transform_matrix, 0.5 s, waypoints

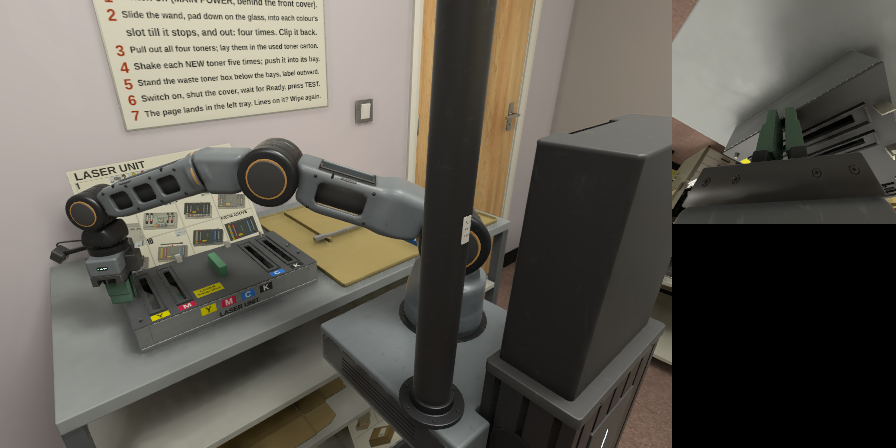R 472 472 72, 0 0 -100, 90 -44 0, 8. Base. Camera -308 491 495, 75 -52 -40, -59 -81 -4
matrix: 0.441 0.898 0.000 0.472 0.898 -0.441 0.001 0.472 0.000 -0.001 -1.000 0.072; gripper: 0.008
base: 0.000 0.000 0.000

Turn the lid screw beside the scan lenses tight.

matrix: 0.967 0.253 0.000 0.479 0.253 -0.967 0.002 0.464 0.001 -0.002 -1.000 0.072; gripper: 0.000
